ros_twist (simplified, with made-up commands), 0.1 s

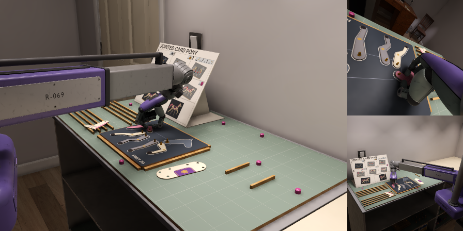R 575 392 21, -3 -2 -100, -94 34 2, 0, tips 18 33 105, 19 61 105, 7 32 73, -8 29 66, -17 31 59. Base. Camera 206 -639 452, 39 86 -33, 91 -41 0

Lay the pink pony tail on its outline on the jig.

twist: {linear: {x: 0.000, y: -0.010, z: -0.012}, angular: {x: 0.00, y: 0.00, z: 0.00}}
gripper: {position: 0.000}
thumb: {thumb_x: 0.002, thumb_y: 0.020, thumb_z: -0.019}
index: {index_x: 0.001, index_y: -0.022, index_z: -0.014}
middle: {middle_x: 0.001, middle_y: 0.012, middle_z: 0.004}
ring: {ring_x: 0.000, ring_y: 0.000, ring_z: 0.000}
little: {little_x: 0.000, little_y: 0.000, little_z: 0.000}
cmd_vel: {linear: {x: 0.000, y: 0.000}, angular: {z: 0.00}}
